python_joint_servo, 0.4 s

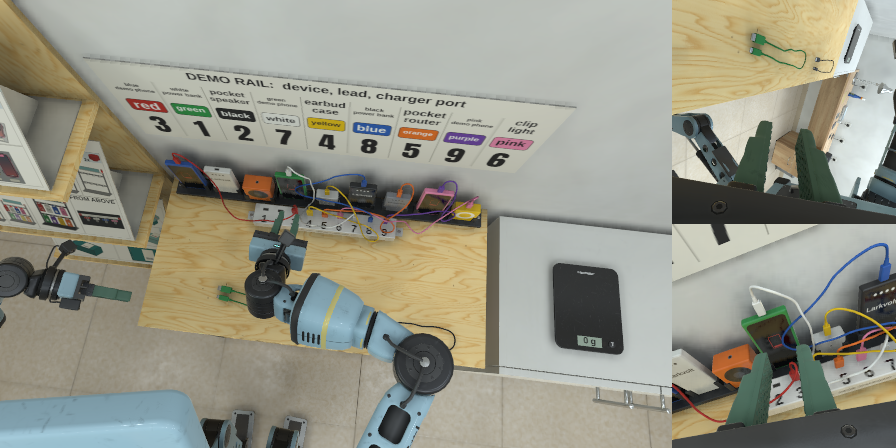R joints 109 30 -97 108 24 -78 -84, 625 -107 214, 87 -3 -48, -8 -99 -8, 23. L joints 65 71 -51 112 130 -61 19, 417 227 176, -1 -86 -51, 0 -51 86, 22. Torso joints 451. Base. Camera 343 -249 1123, 30 4 -95, 12 -99 0
right.servo_j([1.906, 0.525, -1.686, 1.885, 0.421, -1.365, -1.459])
right.gripper.move(0.023)
left.servo_j([1.138, 1.247, -0.884, 1.946, 2.274, -1.058, 0.339])
left.gripper.move(0.022)
torso.move(0.451)
base.move(0.000, 0.000, 0.000)

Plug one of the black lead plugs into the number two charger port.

right.servo_j([1.855, 0.704, -1.490, 2.028, 0.798, -1.525, -1.250])
right.gripper.move(0.031)
left.servo_j([1.137, 1.247, -0.884, 1.946, 2.273, -1.058, 0.340])
